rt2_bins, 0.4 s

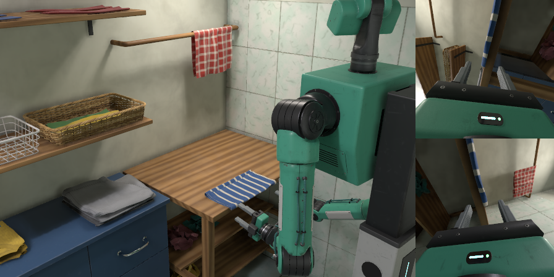R 485 -185 -6, 97 14 20, -19 -4 98, 63. L 442 102 -9, 97 14 19, 19 2 -98, 63. Base. Camera -576 1069 894, 73 -57 -38, -62 -78 0

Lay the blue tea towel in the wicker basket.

0 129 128 127 128 128 128 110 129 128 127 128 128 128 109 128 128 128
